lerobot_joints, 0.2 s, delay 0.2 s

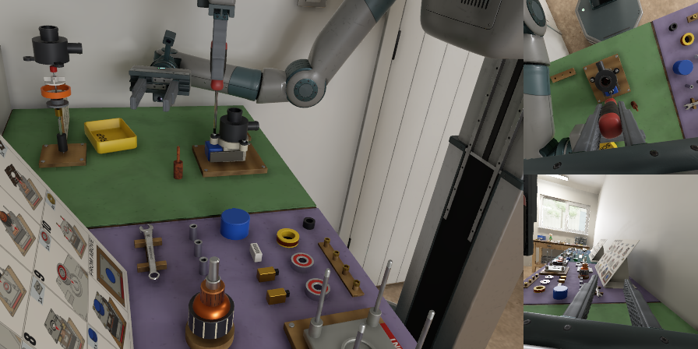R joints 23 8 15 74 92 -92 98, 655 -155 154, 26 97 0, 97 -26 0, 50. L joints 92 -8 -100 85 92 -80 -100, 518 -184 210, 1 0 -100, 21 98 0, 29. Torso joints 869. Base. Camera 734 712 484, -31 -82 -48, -95 30 10
{"right_j1.pos": 22.6, "right_j2.pos": 8.1, "right_j3.pos": 14.6, "right_j4.pos": 74.1, "right_j5.pos": 91.8, "right_j6.pos": -91.5, "right_j7.pos": 98.0, "right_grip.pos": 39, "left_j1.pos": 91.5, "left_j2.pos": -7.7, "left_j3.pos": -100.0, "left_j4.pos": 84.5, "left_j5.pos": 92.0, "left_j6.pos": -80.0, "left_j7.pos": -100.4, "left_grip.pos": 23, "t1.pos": 869.2, "forward.pos": 0.0, "left.pos": 0.0, "turn_left.pos": 0.0}

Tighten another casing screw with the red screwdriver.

{"right_j1.pos": 22.7, "right_j2.pos": 8.1, "right_j3.pos": 14.6, "right_j4.pos": 73.9, "right_j5.pos": 91.9, "right_j6.pos": -91.5, "right_j7.pos": 97.9, "right_grip.pos": 39, "left_j1.pos": 90.2, "left_j2.pos": -7.6, "left_j3.pos": -99.3, "left_j4.pos": 84.3, "left_j5.pos": 91.0, "left_j6.pos": -80.5, "left_j7.pos": -164.4, "left_grip.pos": 0, "t1.pos": 869.1, "forward.pos": 0.1, "left.pos": -0.1, "turn_left.pos": 0.0}
